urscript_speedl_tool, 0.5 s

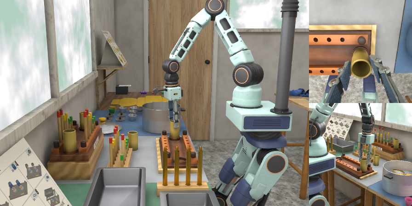R 96 425 1507, 7 100 1, -28 1 96, 47. Base. Camera 541, 0 21 98, 100 0 0

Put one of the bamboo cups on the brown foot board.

speedl(in_tool([0.001, 0.001, 0.017, 0.00, 0.00, 0.00]), a=5)
rq_move(184)
set_base([0.000, 0.000, 0.000])
